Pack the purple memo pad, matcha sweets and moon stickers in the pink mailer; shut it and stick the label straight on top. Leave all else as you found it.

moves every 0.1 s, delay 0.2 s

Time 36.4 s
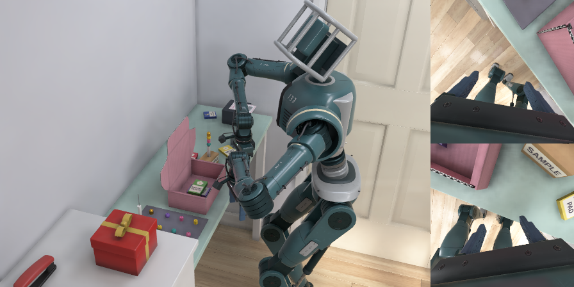C532 R521802685500600500470500595077e518719754 L513802617500600500470500595098e524734544

R482471539500502500500 L471464473
R479478545 L466469468
R477484549500502500500 L464478464
R476487551e536491529 L466486463
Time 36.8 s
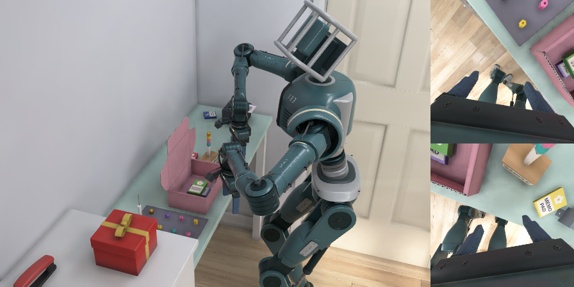C532 R516790695500600500472500596084e526711766 L505788610500600500470500595098e528726538

R476490551501502499500e531493522 L476492469
R475492551501503500500e529498519 L486496478
R475494552501503500500e526502516 L493498488
R475495551500502500500e523500513
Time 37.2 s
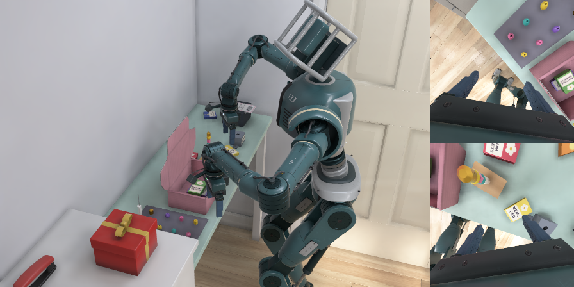C532 R506784716500600500474500597084e541708779 L493781595500600501470499595098e535721533

R475496550500502500500e516501508
R474495551501503500500e511501505
R474495551501503500500e507499503
R474495551500503500500
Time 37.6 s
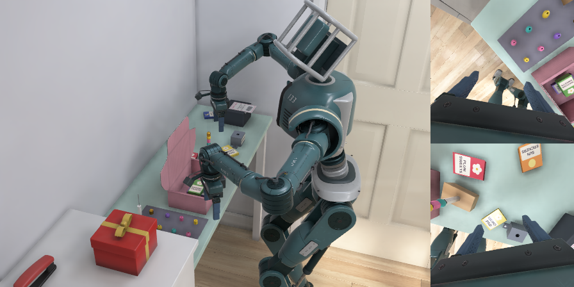C532 R495781737500600499477501597084e551708784 L491780592500600501470500596098e537721532

R475495551
R476496551501502500500
R480498552501502500500
R485500554501503501500
